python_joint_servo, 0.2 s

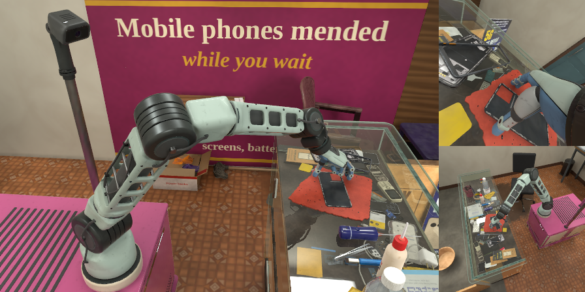R joints 28 31 60 95 -59 43 57, 943 96 20, 1 5 -100, 100 0 1, 81, tips 12 -9 104, 20 88 105, 5 90 106, -8 34 55, -18 33 50. Camera 683 -787 663, -8 84 -53, 100 9 -1
arm.servo_j([0.487, 0.541, 1.047, 1.658, -1.034, 0.743, 0.996])
arm.gripper.move(0.081)
arm.move_thumb(0.012, -0.009, 0.104)
arm.move_index(0.020, 0.088, 0.105)
arm.move_middle(0.005, 0.090, 0.106)
arm.move_ring(-0.008, 0.034, 0.055)
arm.move_little(-0.018, 0.033, 0.050)

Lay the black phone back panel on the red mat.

arm.servo_j([0.525, 0.527, 1.079, 1.631, -0.982, 0.769, 0.932])
arm.gripper.move(0.069)
arm.move_thumb(0.012, 0.001, 0.105)
arm.move_index(0.020, 0.077, 0.106)
arm.move_middle(0.005, 0.080, 0.106)
